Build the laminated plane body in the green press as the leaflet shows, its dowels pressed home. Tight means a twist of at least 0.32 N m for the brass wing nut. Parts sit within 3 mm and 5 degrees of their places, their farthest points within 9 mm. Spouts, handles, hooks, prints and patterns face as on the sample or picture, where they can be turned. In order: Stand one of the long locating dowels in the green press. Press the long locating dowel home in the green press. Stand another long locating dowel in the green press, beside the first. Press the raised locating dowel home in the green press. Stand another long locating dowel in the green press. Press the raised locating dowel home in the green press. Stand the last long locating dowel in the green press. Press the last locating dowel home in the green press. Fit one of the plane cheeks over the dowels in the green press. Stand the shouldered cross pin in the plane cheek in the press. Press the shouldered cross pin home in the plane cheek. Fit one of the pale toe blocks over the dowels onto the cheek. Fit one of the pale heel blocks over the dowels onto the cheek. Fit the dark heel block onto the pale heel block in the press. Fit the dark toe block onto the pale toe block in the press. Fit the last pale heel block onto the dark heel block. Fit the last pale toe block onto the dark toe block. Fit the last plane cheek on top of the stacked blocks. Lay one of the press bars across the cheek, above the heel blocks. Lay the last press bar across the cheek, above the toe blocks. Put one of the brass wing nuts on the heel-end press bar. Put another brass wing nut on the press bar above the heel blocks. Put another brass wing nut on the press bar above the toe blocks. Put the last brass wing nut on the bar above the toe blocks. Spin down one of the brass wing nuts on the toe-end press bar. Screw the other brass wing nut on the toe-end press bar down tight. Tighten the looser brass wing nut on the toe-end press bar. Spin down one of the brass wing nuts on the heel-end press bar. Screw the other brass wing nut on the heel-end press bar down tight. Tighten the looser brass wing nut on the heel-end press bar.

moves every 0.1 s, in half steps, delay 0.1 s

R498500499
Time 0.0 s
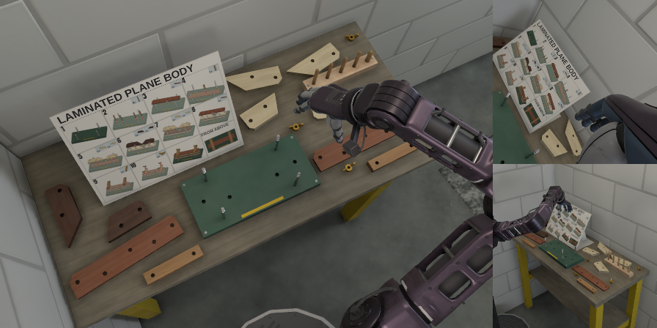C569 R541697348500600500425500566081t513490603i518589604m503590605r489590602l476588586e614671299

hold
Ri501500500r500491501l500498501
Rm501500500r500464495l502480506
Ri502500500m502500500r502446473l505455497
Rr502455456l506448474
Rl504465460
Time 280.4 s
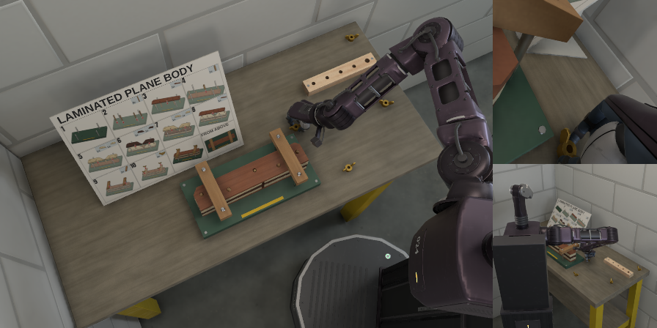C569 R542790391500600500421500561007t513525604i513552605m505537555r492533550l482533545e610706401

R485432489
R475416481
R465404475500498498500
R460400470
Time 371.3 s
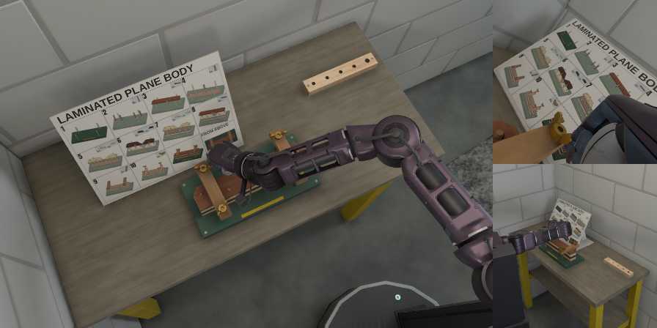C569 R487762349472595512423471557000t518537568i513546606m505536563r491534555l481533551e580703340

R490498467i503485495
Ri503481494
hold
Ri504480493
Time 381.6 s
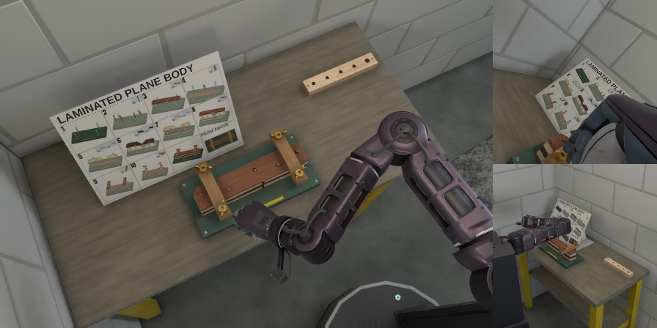C569 R504741306471595510421471554000t518537568i514541605m505536563r491534555l481533551e580697340

R514484474i500499500e484426483
R513482476e488438484
R510490483i500499500e494468491
R504494493e497488495
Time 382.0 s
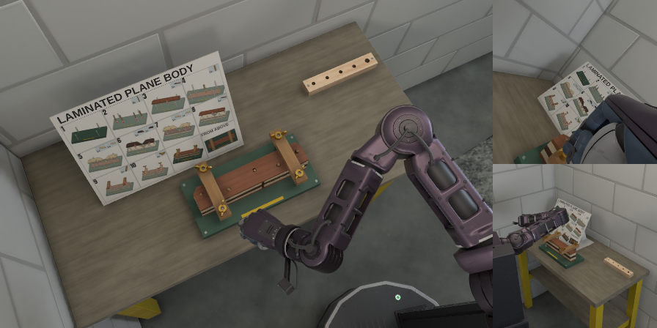C569 R507738301471595510421471554000t518537568i514540604m505536563r491534555l481533551e577684337

Ri500501500e500496498
hold
hold
hold
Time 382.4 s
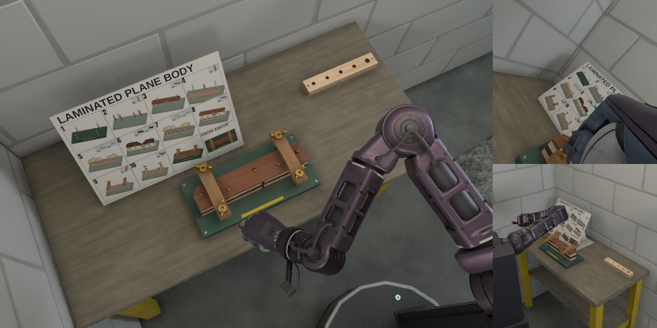C569 R507737300471595510421471554000t518537568i515539604m505536563r491534555l481533551e576681336

Ri499503501
Rt499500511i499513504m500500507r500499503
Rt498488529i498527504m499508525r500498516l501498508
Rt496465536i501538502m498531539r498516539l500505528
Rt496455525i503536499m498551534r498544544l496529540
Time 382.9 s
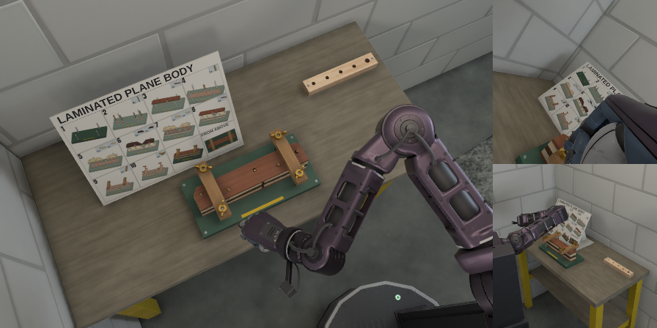C569 R507737300471595510421471554000t517536579i514548607m505536571r492532560l482532552e576681336

Rt497464510i502528496m499546519r498556530l493553528
Rt499480499i503516496m500525503r500544510l497547511
Rt500492499m501510500r500519499l498527497
Rr500508499l500510496
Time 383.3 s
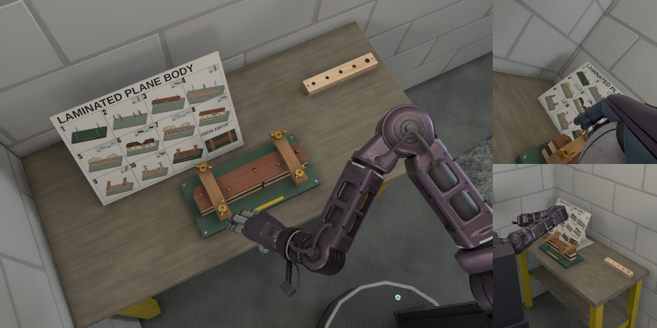C569 R507737300471595510421471554079t513493604i516584606m503586605r489583604l476576591e576681336

Rr500503499l500506497
Rm500501500
hold
hold
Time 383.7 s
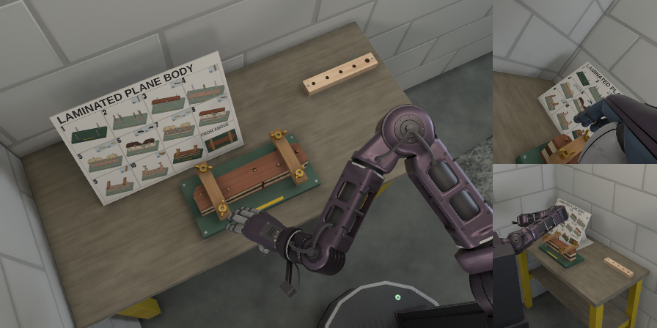C569 R507737300471595510421471554081t513490603i517585606m504589605r490590602l477587586e576681336

hold
hold
hold
hold
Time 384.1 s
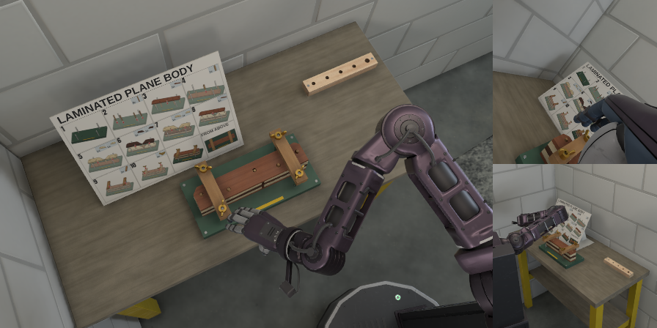C569 R507737300471595510421471554081t513490603i517585606m504590605r490590602l477587586e576681336

hold
hold
hold
hold
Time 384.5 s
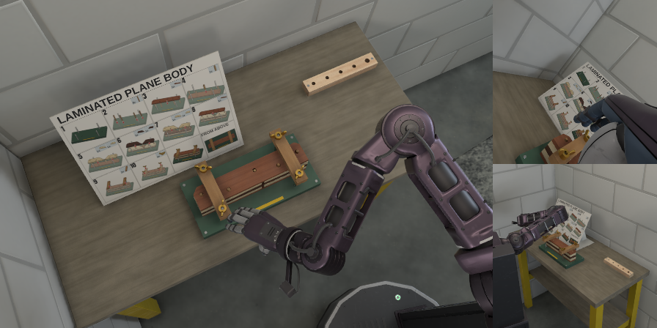C569 R507737300471595510421471554081t513490603i517585606m504590605r490590602l477587586e576681336

done
